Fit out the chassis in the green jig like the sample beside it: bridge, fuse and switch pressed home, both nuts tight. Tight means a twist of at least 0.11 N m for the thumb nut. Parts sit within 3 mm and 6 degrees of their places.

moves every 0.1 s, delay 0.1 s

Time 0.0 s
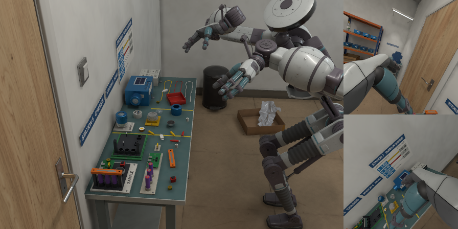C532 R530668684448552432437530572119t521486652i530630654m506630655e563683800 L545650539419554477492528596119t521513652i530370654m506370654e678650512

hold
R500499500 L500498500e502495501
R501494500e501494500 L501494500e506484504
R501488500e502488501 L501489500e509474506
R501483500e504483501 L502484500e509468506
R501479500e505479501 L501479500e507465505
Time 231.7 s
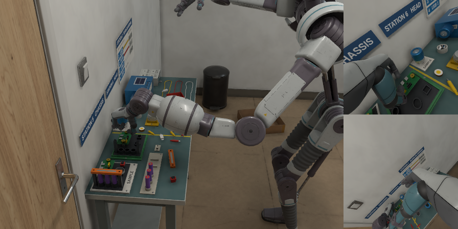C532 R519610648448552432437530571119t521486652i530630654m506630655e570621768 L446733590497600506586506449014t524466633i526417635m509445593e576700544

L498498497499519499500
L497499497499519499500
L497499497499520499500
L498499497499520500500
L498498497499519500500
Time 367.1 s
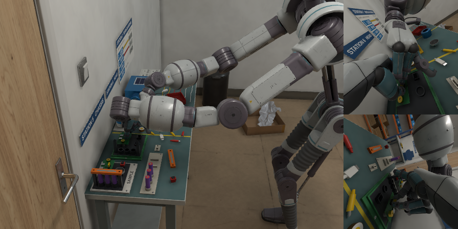C532 R454732597438574472515477404000t581607604i524570656m508554593e570694704 L448738595493599508510508401005t519462653i526430655m509444579e560689558

Rt451443492
Rt455446491
Rt460448486i499500499
R500500499500501500500t460448487m501500500
R501501500499504504500t456446492i499500499
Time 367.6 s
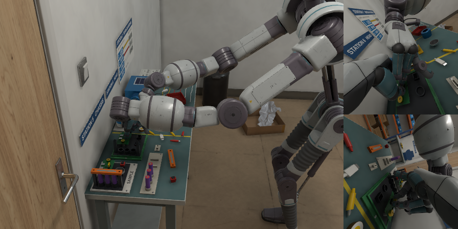C532 R454733598438574473515477404000t580607605i524571657m508554593e570694704 L448738595493599508510509401005t519462653i526430655m509444579e560688559

R502502501497507509500t453444491
R502504502496510511500t453444492m500501500
R501503502496510512500t454445493
R500504501496510512500t454445493
R499505501496509511500t454444492
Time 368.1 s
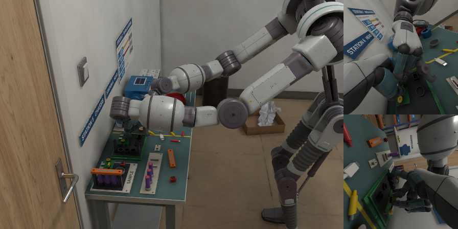C532 R454733598426564477507474404000t581607604i524571656m509555593e577701707 L448738595493599508510508401005t519462653i526430655m509444579e560689558

R496505500497506508500t452443492i499501499
R494503500t452443491i500501499
R493502501t453445493
R496502501t452443492
R498502500t453445493
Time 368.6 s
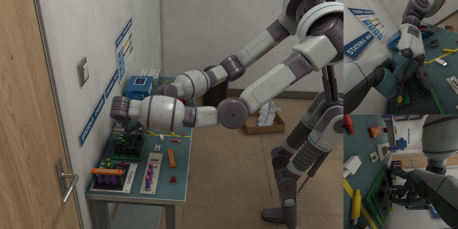C532 R451734599418554482502470405000t581607604i524571656m509555593e581706705 L448738595493599508510508401005t519462653i526430655m509444579e560689558

Rt452443492
Rt451443491
Rt453444492
Rt453445492
Rt453445493
Rt453445493
R499501501t453444492
Rt452444493
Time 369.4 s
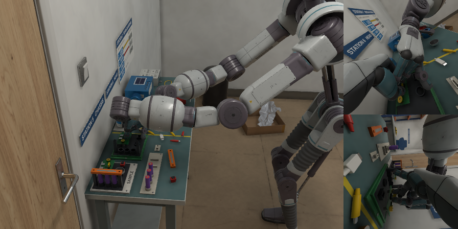C532 R451734599418554482502470405000t581607604i524571656m509555593e581706705 L448738595493599508510508401005t519462653i526430655m509444579e560689558

Rt453445493
Rt455446490m500499500
Rt458446485
Rt459447484i499500499 Lt509465487i505532485
Rt460447485m499500500
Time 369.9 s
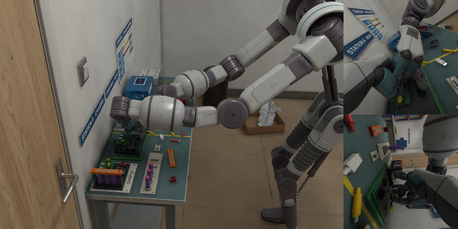C532 R451735599418554482502470404000t575604611i524572657m509554593e581706705 L448738595493599508510508401005t519462653i526430655m509444579e560689558

R499502501t462449486
Rt462449486i498499499
R499503501t461448488i498499499
R499503500t457447492
R499503500t456446494
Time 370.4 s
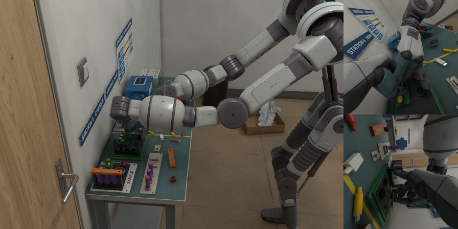C532 R451735599418554482502470404000t581607604i524570656m508554593e581706705 L448738595493599508510508401005t520462653i525430655m509444579e560689558

R499502500t456446494i498500499m501500500
Rt454444492i498499499
Rt454444492i499497499
Rt455445493i499496499
Rt455445493i500495499
Rt454444492i500493498m500499500
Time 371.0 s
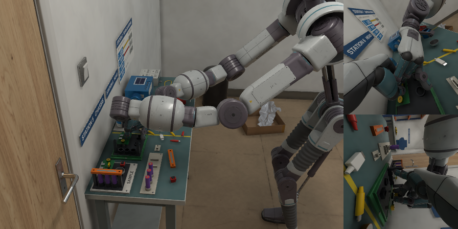C532 R451736599418554482502470405000t581607604i524570656m509555593e581705705 L448738595493599508510508401005t520462653i525430655m509444579e560688558

Rt453443492i501491498
R499501499t453443492i501490497
Rt454445493i501490497
R499502500t452443492i501489497
R499503500t454445493i502488496
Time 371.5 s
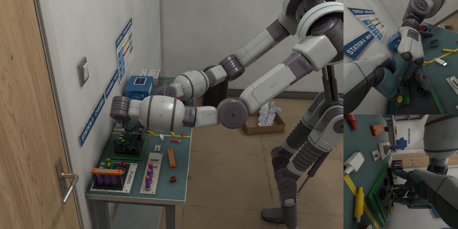C532 R451736599418554482502470405000t581607604i525566656m509554593e581705705 L448738595493599508510508401005t520461653i525429655m509444579e560689558

R499504500t452443492i502487496m499501501 Lt506466487
Rt452443492i502485495
R499505501t453444492i502485495
R499505502501500499500t453445493i502486495
Rt453445493i503485495e497497503
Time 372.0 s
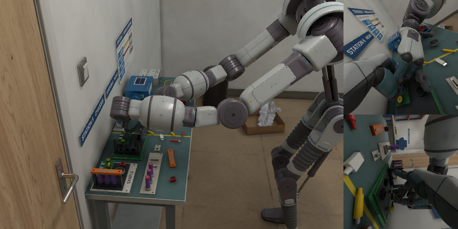C532 R450736598418554482502470405000t581607604i525564655m508554593e580705704 L448738595493599508510508401004t519461653i525429655m509444579e560689559

Rt453445493
Rt451443492i503484494m501500500
R499505502t451443491i503483494
Rt452445493
R498505502t452445493i503483493
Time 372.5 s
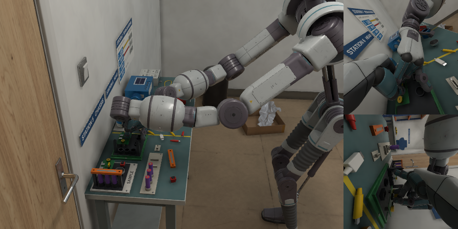C532 R451736598418554482502470405000t582607604i526563655m509554593e580704705 L449738595493599508510508401004t519461653i525429655m509444579e560689559

Rt453445492i501482493m500500499 L498503500
R498508503t452444492i500481492 L497503500
R497509503t452444492i500482492
Rt454445493i503482492
R498509503t454446493i499481492 L498503500
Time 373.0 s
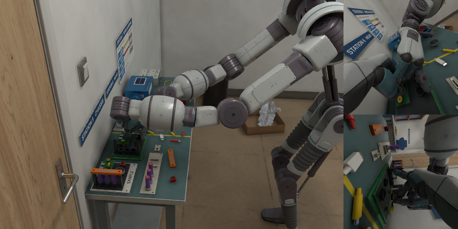C532 R450735598418554482502470405000t582607603i528562655m509554593e579704705 L448738595493599508510508401004t519461653i525429655m509444579e560688559

Rt454445493m500500501
Rt453444493i494483492
Rt453445493m499500501 Lt502467487i506534484
Rt454447494m499500501
R498509504t455447494 Lt501476490i505531485
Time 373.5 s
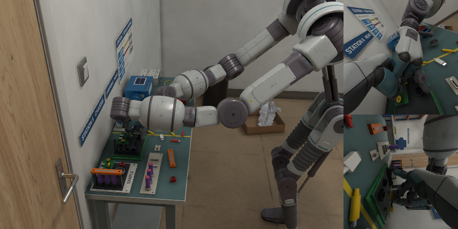C532 R450735598418554481502469405000t583607603i534558653m509554593e579704704 L449739595494600507510508401000t523455651i525431655m509444579e560689559

Rt455447495 Lt501482494i504524490m500500499
R498508503t454446494i493485492 Lt500489497i502518493
R498507503t454446494m500501501 L498500499t500494499i502513496
R499506502t456448495i491483491 Lt500496499i502510496
R500506502t456448495 L498501498t500498499i502508497
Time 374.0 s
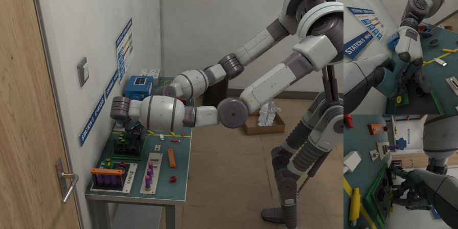C532 R450735598418554481502470405000t583607602i536557653m508553592e579704705 L449738595494600508510508401000t523456652i524430655m509444578e560689559

R500504501t456448496i489484492 L498502499t500499500i501508497m500500501
R501502501t456449496i491483491m500501502 Lt499501501i500508498m500501502
R501501500t454447494 Lt499502501i500507498m500501503
R502500500t455447494i491486492 Lm500501504
R502498501t456449496 Lt499502500i501507498m500501504
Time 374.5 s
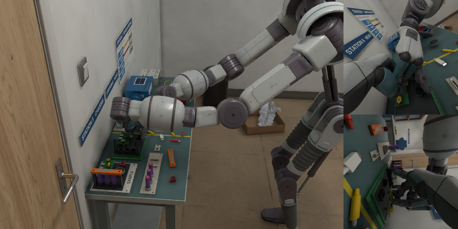C532 R450735598418554481502470405000t583607602i533556653m508554593e580704704 L449738595493599508510509401000t523456652i524427656m509445580e560689559

R504496502t457449496i492486492 Lt499502501m500501504
R505494503t456449496m500502501 Li501506499
R507493503t455448495i493487493 L499503499t499502501m500500502
R507492502t455448495i492488494 Lm500500502
R505495501t456449496i493491495 Li500502499
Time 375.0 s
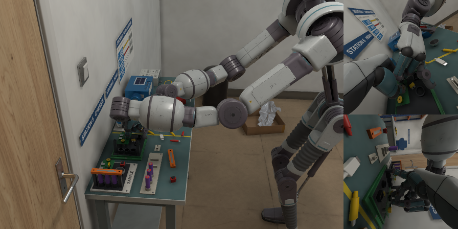C532 R452733598418555482502471404000t583607602i533552651m508555594e582707705 L448738595493599508510509401000t523457652i524430655m509446585e560688559

Rt457450497m500499499 Lt498501500i500503499
Rt457450496i493498499 Lm500500501
Rt455448495i490507502
Rt455448495i489506501
Rt456449496i495504500
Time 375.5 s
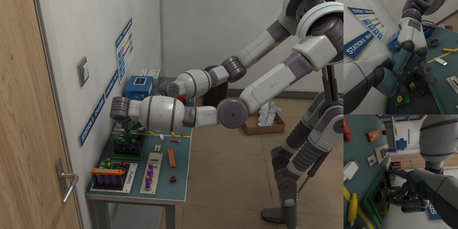C532 R454732599418555482502471404000t583607602i526556652m508555593e583708705 L448738595493599508510508401000t522456652i525434654m509446587e560688559

Rt457449495i495504500
Rt456449495i495505501 Lm500500501
Rt454447494i495505501
Rt454446493i496505500
Rt455448494
Rt455447494
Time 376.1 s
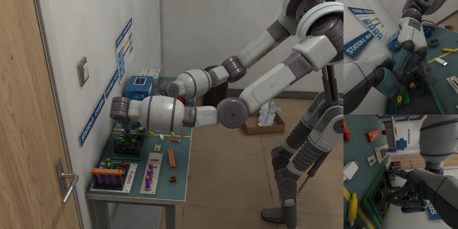C532 R454731599418555482502471404000t583607603i525563654m508555593e583708705 L448738595493599508510508401000t522456652i525435654m509446588e560688559

Rt455447494
Rt455447494
Rt453445493
Rt452445493i497501499
Rt454446494i496501499
Rt454446494i498501499
Rt453446494i498500500
Rt451444492
Rt451444492i498499499
Rt453445493i499497499
Rt453446494i499501500
Rt453446493i499500500
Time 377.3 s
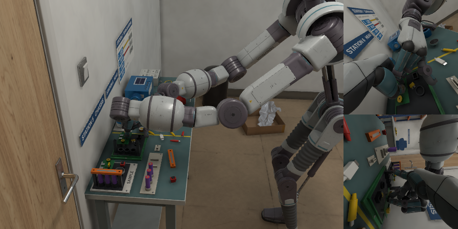C532 R454731599418555482502471404000t583607603i525563655m508555593e583708705 L448738595493599508510508401000t522456652i525435654m509446588e560688559

Rt451444492i499500500
Rt451444492i499501500
Rt452445493i499502500
Rt452445493
Rt452445494
Rt450444492i500502500
Rt450443492
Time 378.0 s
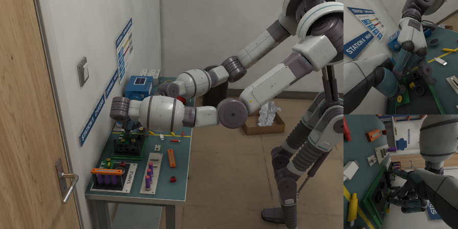C532 R454731599418555482502471404000t583607603i525565655m508555593e583708705 L448738595493599508510508401000t521456652i525435654m509446588e560688559

Rt451445493
Rt451445493
Rt452445493
Rt452445493
Rt450444492
Rt450444492
Rt451445493
Rt451445493
Rt451445493
Rt449444492
Rt449444492
Rt451445493
Rt451445493
Rt451445493
Rt449444492
Rt451445493
Rt452446491
Rt456447485i500502500
Rt459449485i499502500
Rt459448483
Rt461449485
Rt461450486i498501499
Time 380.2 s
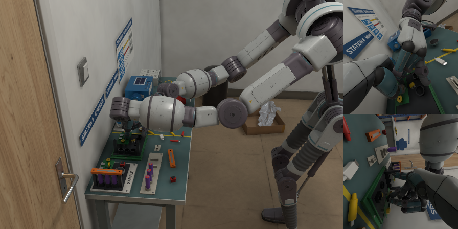C532 R454731599418555482502471404000t576604611i525566655m508555593e583708705 L448738595493599508510508401000t521456652i525435654m509446588e560688559

Rt459448487
Rt455447493
Rt454445493
Rt454446494i499501500
Rt452444492
Rt452444492
Rt453445493
Rt453446494
Rt453445493
Rt451444492i499502500
Rt452445493
Rt452445493
Rt453445493i500502500
Rt452445493i500502500
Rt451444492i500502500
Rt450443492i500502500
Rt452445492i500502500
Rt452445493i500502500
Rt452445493i500502500
Rt452445493i500502500
Rt450444492i500502500
Rt450443492i500502500
Rt451445493i500502500
Rt452445493i500502500
Rt452445492i500502500
Rt450444492i500502500
Rt450443492i500502500
Rt451445493i500502500
Rt451445493i500502500
Rt451444492i500502500
Rt450443492i500502500
Rt450443492i500502500
Rt451445493i500502500
Rt449443492i500502500
Rt451445493i500502500
Rt452445490i499502500
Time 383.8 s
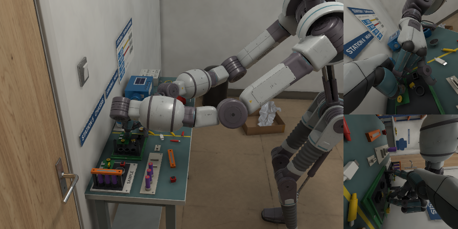C532 R454731599418555482502471404000t580606606i526566655m508555593e583708705 L448738595493599508510508401000t521456652i525435654m509446588e560688559

Rt456447485
Rt460449485i499501500
Rt461450485i499501500
Rt458447486i498501499
Rt455446491
